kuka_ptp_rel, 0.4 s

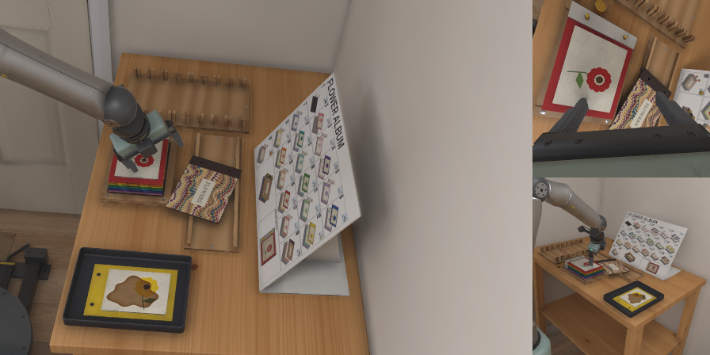R joints -12 11 -3 112 30 39 52, 531 151 95, 30 36 -88, 83 36 43, 105. Torso joints 330. Camera 633 -842 1093, 10 69 -72, 99 -1 13

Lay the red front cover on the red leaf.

PTP_REL {A1 17.97, A2 4.81, A3 4.89, A4 0.78, A5 30.32, A6 9.24, A7 -54.04}
